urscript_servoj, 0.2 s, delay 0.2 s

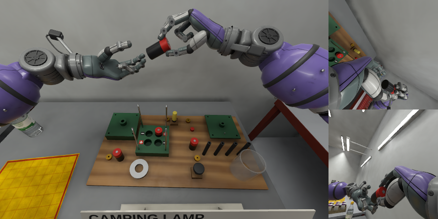R joints 90 47 -53 102 141 -30 -35, 529 -6 1159, -2 89 -46, 49 41 77, 25, tips 15 25 124, 24 64 126, 6 65 125, -10 42 56. L joints 83 59 -52 105 138 -39 90, 532 83 1133, 0 -91 42, -50 37 78, 51, tips 15 -14 125, 24 -80 126, 6 -80 126, -10 -40 66. Torso joints 407. Base. Head 0 47. Camera 174 0 1287, 68 0 -73, 0 -100 0
servoj([1.5774, 0.8151, -0.9245, 1.7729, 2.4602, -0.5237, -0.6071]) # right
rq_move(188) # right
set_thumb([0.015, 0.025, 0.124]) # right
set_index([0.024, 0.064, 0.126]) # right
set_middle([0.006, 0.065, 0.125]) # right
set_ring([-0.010, 0.042, 0.056]) # right
servoj([1.4432, 1.0342, -0.9059, 1.8291, 2.4110, -0.6742, 1.5753]) # left
rq_move(119) # left
set_thumb([0.015, -0.014, 0.125]) # left
set_index([0.024, -0.080, 0.126]) # left
set_middle([0.006, -0.080, 0.126]) # left
set_ring([-0.010, -0.040, 0.066]) # left
set_torso([0.407])
set_base([0.000, 0.000, 0.0000])
set_head([0.0017, 0.8200])

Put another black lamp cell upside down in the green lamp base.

servoj([1.5739, 0.7939, -0.9164, 1.7775, 2.4624, -0.4774, -0.5912]) # right
rq_move(227) # right
set_thumb([0.017, 0.043, 0.119]) # right
set_index([0.022, 0.054, 0.123]) # right
set_middle([0.006, 0.058, 0.122]) # right
set_ring([-0.010, 0.041, 0.057]) # right
servoj([1.4407, 1.0334, -0.9062, 1.8283, 2.4111, -0.6744, 1.5731]) # left
rq_move(117) # left
set_torso([0.408])
set_base([0.000, 0.000, -0.0001])
